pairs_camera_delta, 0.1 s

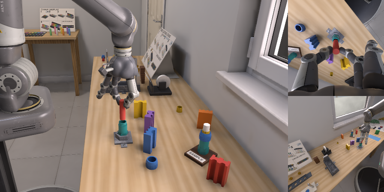R -79 18 904, -3 91 42, -73 -31 61, 16, tips 0 -21 175, 30 102 174, 0 18 178, -30 96 176. Base. Camera 557, 2 -91 -41

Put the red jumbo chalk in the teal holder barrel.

position x=+0 y=+8 z=+4 grip=-15 thumb thumb_x=+0 thumb_y=+12 thumb_z=-4 index index_x=+0 index_y=+5 index_z=-4 middle middle_x=+0 middle_y=-18 middle_z=-7 ring ring_x=+0 ring_y=+0 ring_z=+0 | base forward=+0 left=+0 turn_left=+0.0
